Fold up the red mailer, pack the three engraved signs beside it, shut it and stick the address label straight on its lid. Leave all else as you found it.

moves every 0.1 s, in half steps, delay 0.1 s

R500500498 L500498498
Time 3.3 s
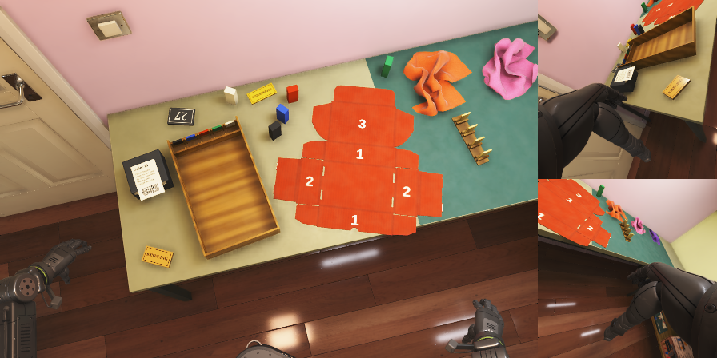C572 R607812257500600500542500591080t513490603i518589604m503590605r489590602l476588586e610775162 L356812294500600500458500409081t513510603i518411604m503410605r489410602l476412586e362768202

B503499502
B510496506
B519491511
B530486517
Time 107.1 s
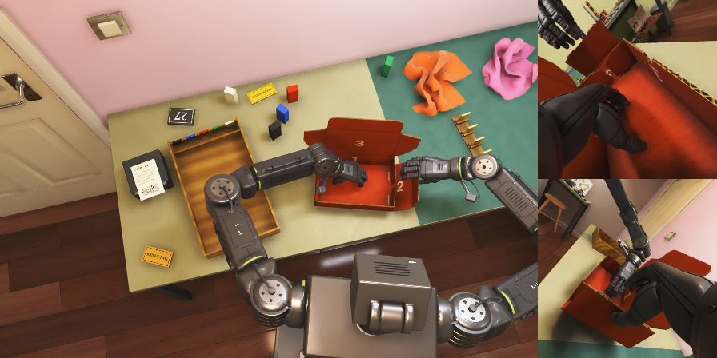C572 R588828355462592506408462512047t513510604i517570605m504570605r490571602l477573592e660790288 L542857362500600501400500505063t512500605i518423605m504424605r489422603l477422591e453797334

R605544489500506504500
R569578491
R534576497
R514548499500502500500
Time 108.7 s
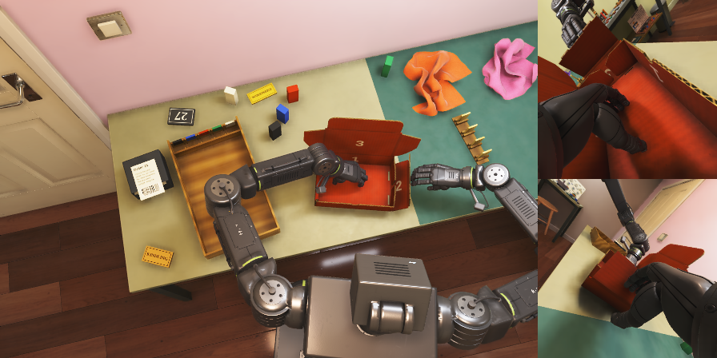C572 R591838354451587508414451514049t513509604i517570605m504570605r490571602l477573592e660795283 L542857362501600501400501505063t512500605i518423605m503424605r489422603l477422591e453797334

R433498511502492522500i501501500
R439512510502490518500i501502500e471548527
R440524508
R440530506500496502500i500502500
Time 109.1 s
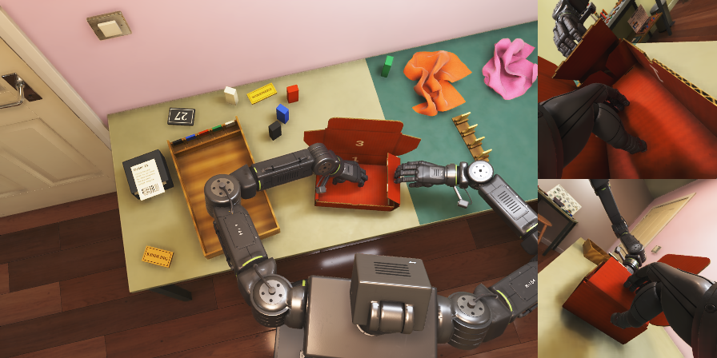C572 R580838356440580507421440509049t513509604i518570605m504570605r490571602l477573592e657800289 L542857362501600501400501505063t512500605i518423605m504424605r489422603l477422591e453797334

R442530506499498486500
R448524505497500474500
R464514504497500474500
R480506502i500499500
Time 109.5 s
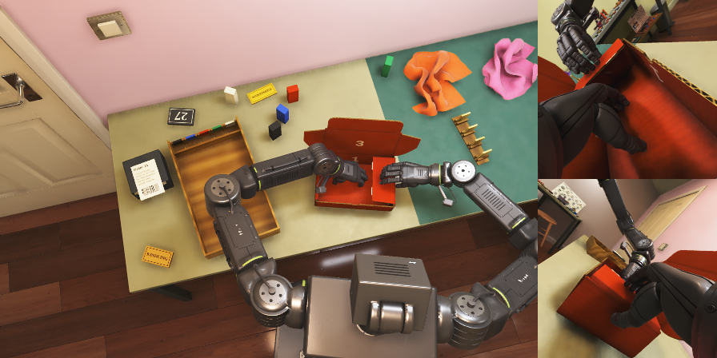C572 R571842357446584505416446508050t513508604i518571605m504570605r490571602l477573592e652804294 L542857362501600501400501505063t512500605i518423605m504424605r489422603l477422591e453797334

Rm499501500
hold
hold
Rm500500501
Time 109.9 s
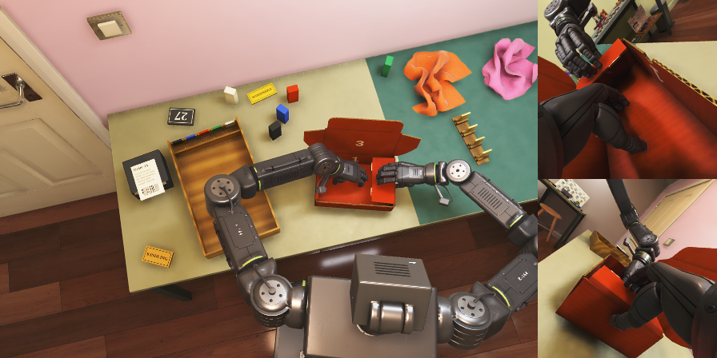C572 R570842357450587505414450508052t512506604i518571605m503571605r490571602l477573592e652802296 L542857362501600501400501505063t512500605i518423605m503424605r489422603l477422591e453797334

R496504502500500498500t501509500i500496500m500498500r500497500l500497500
R496514502498500484500t501510500r500494500l500494500
R494524505497500470500
R495528507500502458500m500498500
R495530507503502453500t500507500
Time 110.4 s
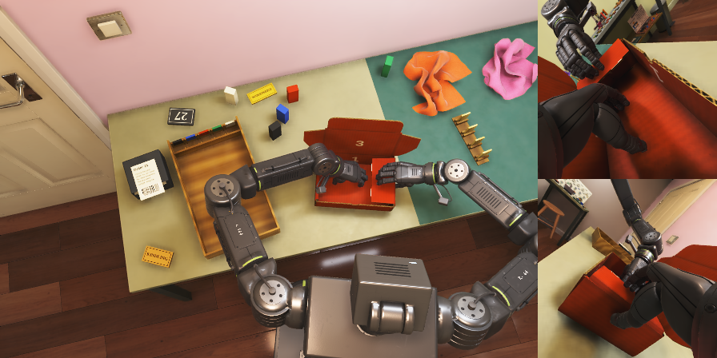C572 R570844357456590504411456509049t513509604i518569605m503571605r490566602l477567592e652800297 L542857362501600501400501505063t512500605i518424605m503424605r489422603l477422591e453797334

R497528506511504453500i499497500e495454529
R501528506520506456500e496452524
R505526508531508465500t499507500i500495500m500497500r500497500l500497500
R509524507540506474500i500495500
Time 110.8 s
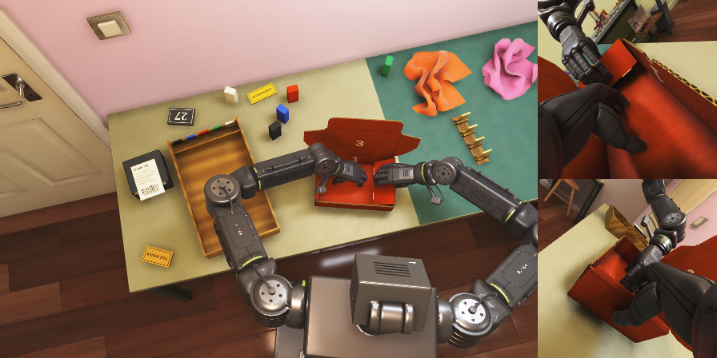C572 R570849358481598509402480509043t513512604i517567605m503569605r490565602l477567592e651794302 L542857362501600501400501505063t512500605i518423605m503424605r489422603l477422591e453797334

R511520507547504483500t499505499i500494499m500496499r500496500l500496500
R511516507547502491500t500506499i500494499m500496500r500496500l500496500
R511510507548498495500t501507499m500496500r500496500
R511508507544494498500i500495500l500498500
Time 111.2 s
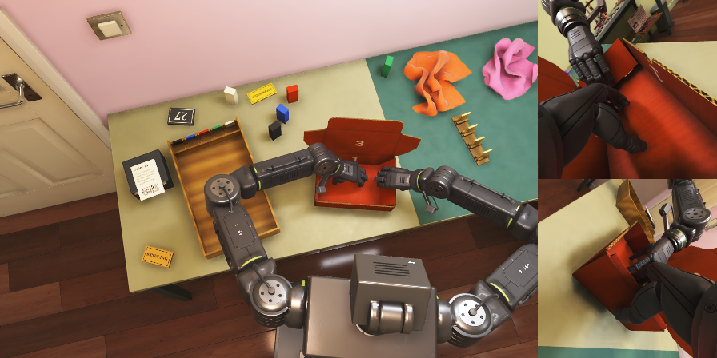C572 R572852360493594533401490509033t512518604i518563605m503565605r490561602l476562592e652791300 L542857362500600501400500505063t512500605i518423605m503424605r489422603l477422591e453797334

R509504507540494498500t500505500i500494500m500497500r500497500l500497500
R507502507534496499500t500505499i499493499m500497500
R507500505524498498500t500507499i499492499m500496500r500497500l501497500
R506498503t500507498i499491498m500496499r500497500l501497500
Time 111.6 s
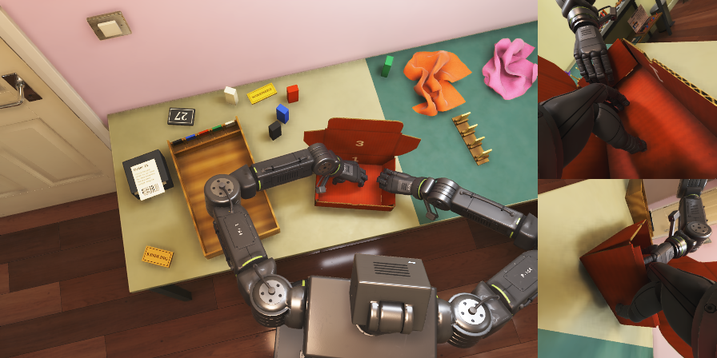C572 R574852361493584553401489504024t513524603i518562605m503561605r490557602l476559592e655793296 L542857362500600501400500505063t512500605i518423605m503424605r489422603l477422591e453797334

R506496503t500508498i500489498m500496499r500497500
R504496504t500508498i500488498m500495499r500497499l500498500
R504496502t500508497i500488497r500497499
Rt500510497i499487497m501495499r500497499l500498500
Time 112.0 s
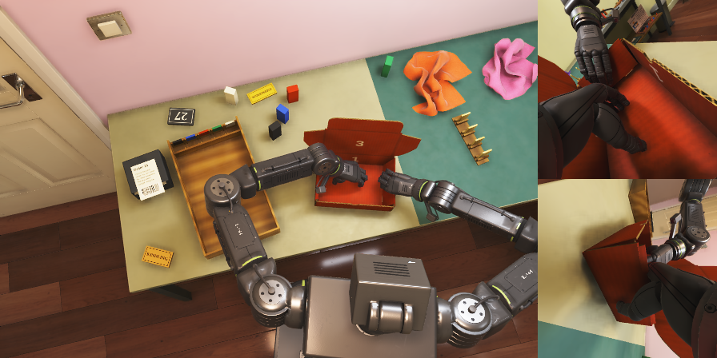C572 R574852362493581558401490503018t514528603i518560605m503558605r490555602l477556592e656794294 L542857362500600501400500505063t512499605i518423605m503424605r489422603l477422591e453797334

Rt500511497i499486497m501494499l500498500
Rt500512496i499485496r500497499
Rt500513495i499485496m500493498l500498500
Rt500515494i499484495r500497499
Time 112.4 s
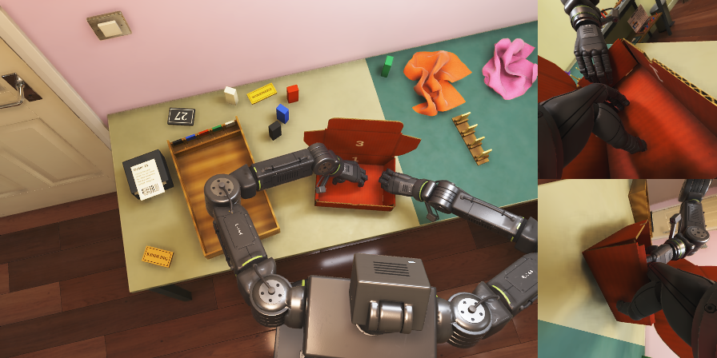C572 R574852361493581558401490502016t514529603i518559606m504557605r489555602l477554592e656794294 L542857362500600501400500505063t512499605i518423605m504424605r489422603l477422591e453797334

R502498502t500516494i499483496m500492498
Rt500517493i499483495m500492497l500499500
Rt500518493i498482495m500492497r501496499
Rt501520492i498481494m500491497l500498500
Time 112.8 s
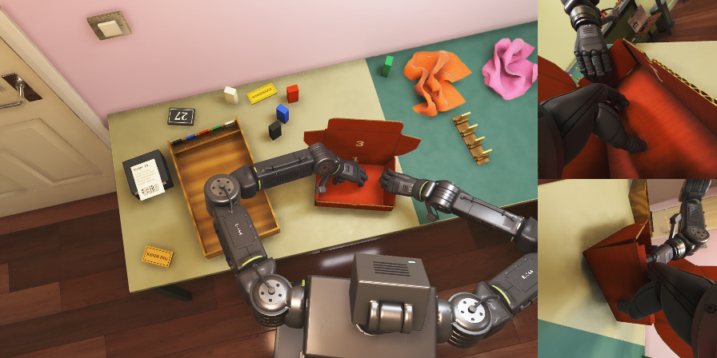C572 R574852361493581558401490503014t514530603i519558606m504556605r489554602l477552592e656794294 L542857362500600501400500505063t512499605i518423605m504424605r489422603l477422591e453797334

Rt501521491
Rt501522490i499480493m500490496
R502500502t501524489i499479493r500496499l500498499
hold
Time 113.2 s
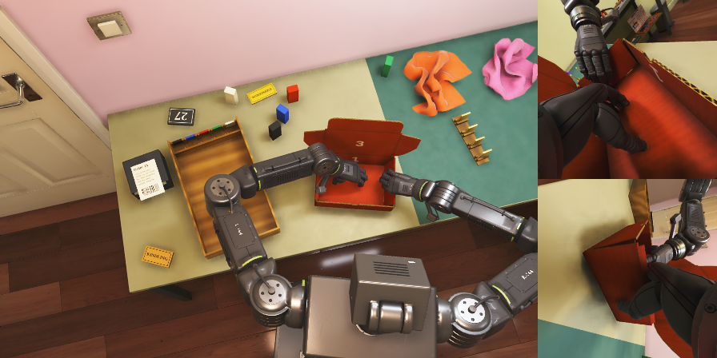C572 R574852361493581558401490502013t514530603i518557606m503555605r490554602l477551592e656794294 L542857362500600501400500505063t512499605i518423605m504424605r489422603l477422591e453797334

Rt502526487i499479492m501489496
R502500504
Rt503527486i498478491r500495499l501499500
Rt503528485i498478491m500489495
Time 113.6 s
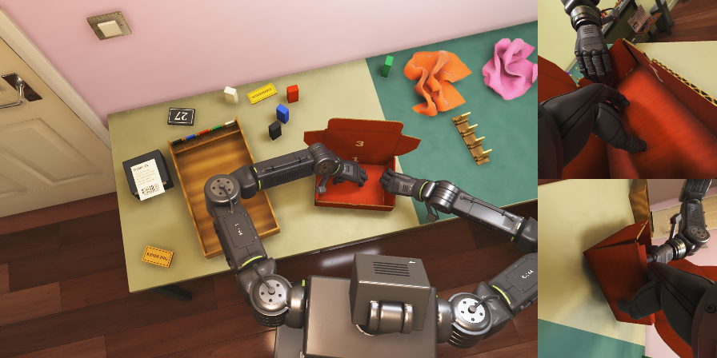C572 R574852361493581558401490502012t513530603i519556606m503555605r490553602l476550591e656794294 L542857362500600501400500505063t512499605i518423605m504424605r489422603l477422591e453797334

hold
Rt503529484i498477491m500488495r501494498
Rt503530483i496477490l501498500
R500500502i499476490r501494498
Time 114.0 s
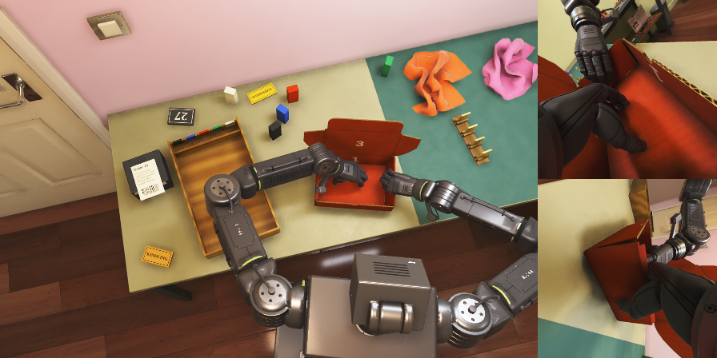C572 R575852361493581558401490502011t513531603i518555606m503554605r489553602l477551592e656794294 L542857362500600501400500505063t512500605i518423605m503424605r489422603l477422591e453797334

R500508504t503527486i504479492m501490495
R500522504t502522490i504483494m501492496r500496499l500498499
R500534504t501518493i503485495m501493497
R500546502t500515494i500488496m501494498r500497499l500499500
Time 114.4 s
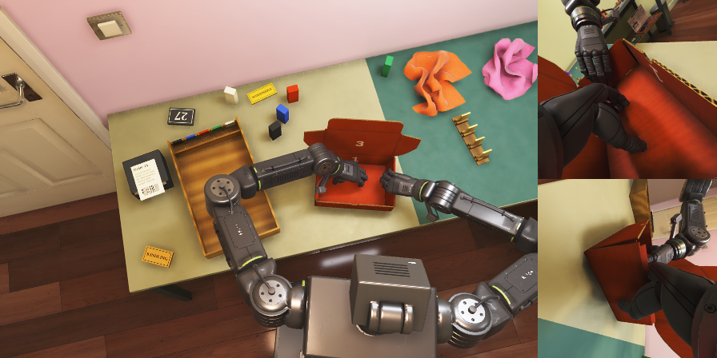C572 R574852362493581559401490502010t513531603i517554605m503553605r490552602l477550592e656794294 L542857362500600501400500505063t512500605i518423605m503424605r489422603l477422591e453797334

R500542502497502494500t502513495i501489497m501495499
R500534504497502486500t504513496i500490497m501496499
R500530504496502478500t504512496r501498499
R501530506498502476500t505512497i500491498m500497499
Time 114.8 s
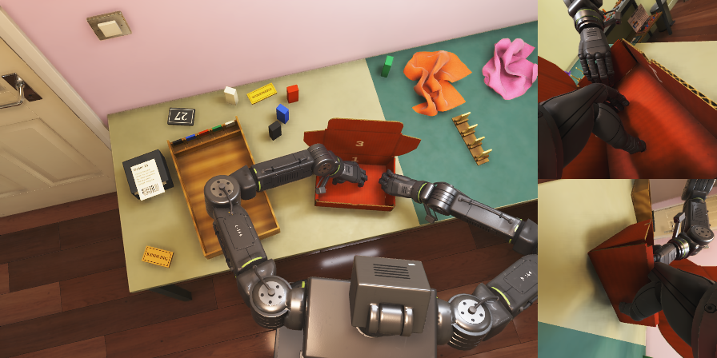C572 R574854361495581558400491503011t509529603i517553605m504553605r489552602l476550592e655796295 L542857361500600501400500505063t511499605i517423605m503424605r489422603l477422591e454797334

R501526506500502480500t505511497i500494498
hold
R501522506t504510497i500498499r500501501
hold
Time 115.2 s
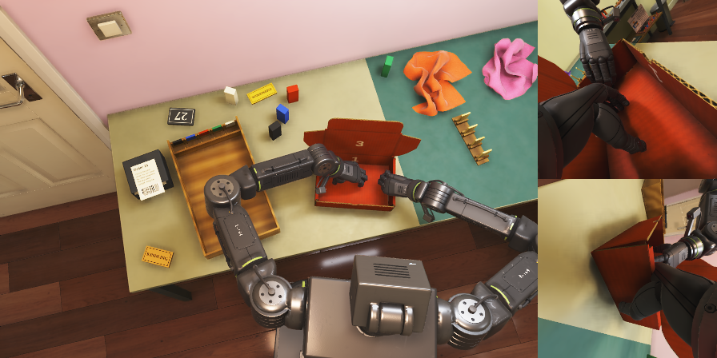C572 R574855361504583556400502504007t510529603i517548604m504550604r490550601l477549592e653797297 L542857362500600501400500505063t512499605i517423605m503424605r489422603l477422591e453797334

hold
R500508502502500500500t503509498r500499500
R500512502t501504499i500499500r500499500
Rt500499500i500501500r500501500
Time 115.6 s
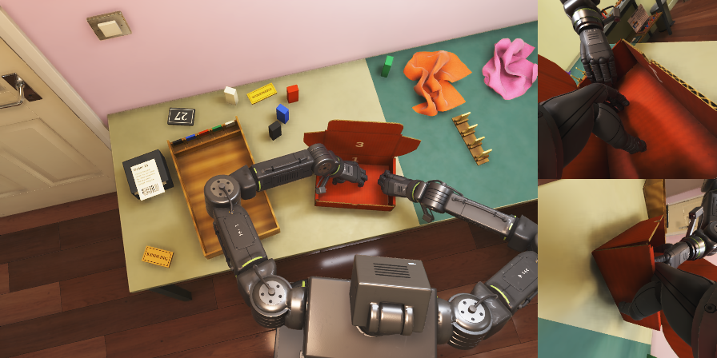C572 R574855361505582556400503505007t510529603i517548604m504550604r490551602l477549592e653797297 L542857362500600501400500505063t512499605i517423605m503424605r489422603l477422591e453797334

R502510502m500501500r500502500l500501500
R502502502t500499500i500502500m500502500r500503500l500502500
R502492502t500498500i500503500m500503500r500503500l500503500
R502492502504500498500t500496500i500504500m500505500r500504500l500505500
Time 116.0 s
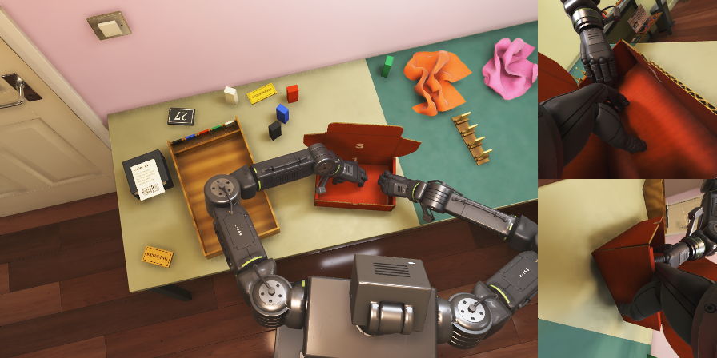C572 R574855361505583556400503505010t510527604i517549604m504551604r490552602l477550592e653797297 L542857362500600501400500505063t512499605i517423605m503424605r489422603l477422591e453797334

Rt501493500i500507501m500507501r500507500l499511500
Rt502494501i500507501m500506501l500509500
Rt502495501i500506501m500504501l501507500
hold
